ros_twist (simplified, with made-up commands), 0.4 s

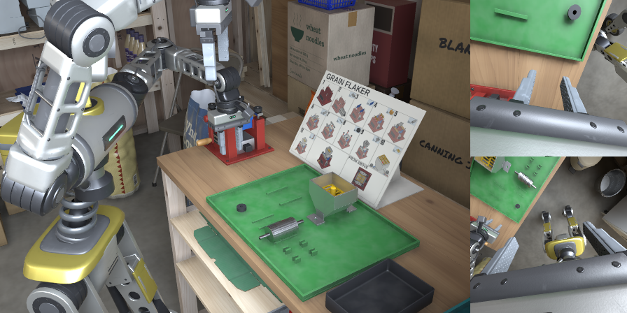R 339 39 506, 0 0 -100, 0 -100 0, 110. L 286 356 149, 1 0 -100, -79 -62 0, 42. Base. Camera 564 -904 817, -18 86 -48, 98 18 -5

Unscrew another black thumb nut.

right_twist: {linear: {x: 0.000, y: 0.000, z: 0.000}, angular: {x: 0.00, y: 0.00, z: 0.00}}
right_gripper: {position: 0.110}
left_twist: {linear: {x: -0.094, y: 0.229, z: 0.114}, angular: {x: 0.01, y: 0.00, z: -0.86}}
left_gripper: {position: 0.042}
cmd_vel: {linear: {x: 0.000, y: 0.000}, angular: {z: 0.000}}
